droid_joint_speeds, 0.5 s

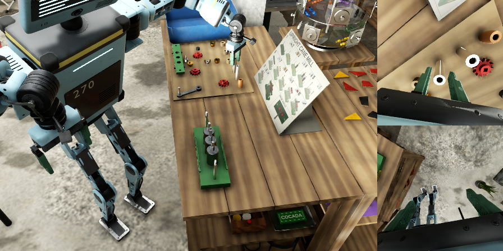R joints -1 136 33 110 132 -80 38, 407 -303 390, 0 0 -100, 0 -100 0, 110. L joints 95 98 -100 81 -84 66 -21, 281 709 77, 0 1 -100, -3 -100 -1, 36. Torso joints 465. Base. Camera 999 -503 1012, -47 53 -71, 78 63 -4

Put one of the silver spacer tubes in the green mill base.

[0.00, 0.00, 0.00, 0.00, 0.00, 0.00, 0.00, 0.00, 0.00, 0.00, 0.00, 0.00, 0.00, 0.00, 0.00, 1.00, 0.000, 0.000, 0.000, 0.000]
